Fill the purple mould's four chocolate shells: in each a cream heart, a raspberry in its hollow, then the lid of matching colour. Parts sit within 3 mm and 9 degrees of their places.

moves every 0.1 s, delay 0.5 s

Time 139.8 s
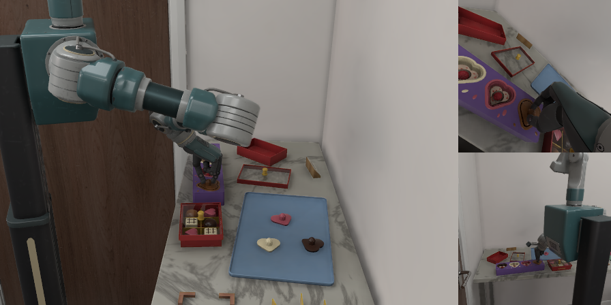C525 R486666557500600500600500507004t515534625i515561626m507545565r490542558l479541553e502594488

Ri500504499m500500502r500498503l500498502
Rm500497505r501497504l501498503
Rm500498505l501498503
Rm499500503r500500502
R498496501m499500502r500500502l500500502
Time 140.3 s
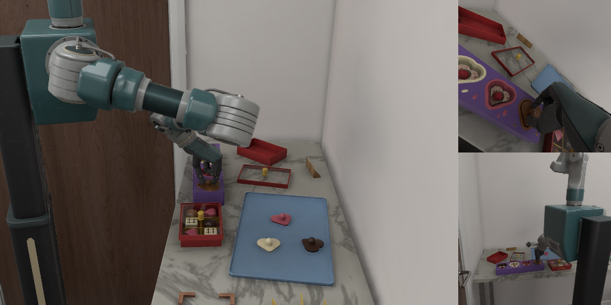C525 R486666557500600500600500507010t515530625i515565626m507545565r490542558l479541553e502594488

R499491500t501498499i500501500m500500502
R505485496m500500502r500500502l500500502
R512483489500499500500m500500502
R521486480t500499500m500501502
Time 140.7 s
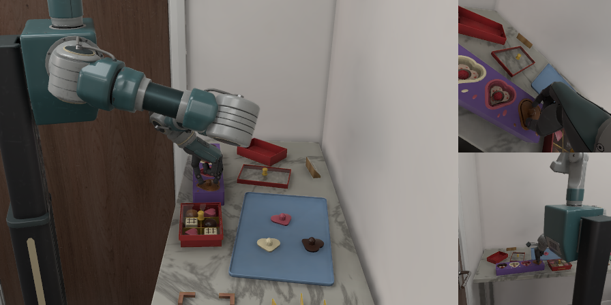C525 R486666557500600500600500507014t515526625i515568625m507543570r491539562l479538556e502594488

R529490473r500501501l500501501
R533495469
R534498468r500501501
R535499468m500500501
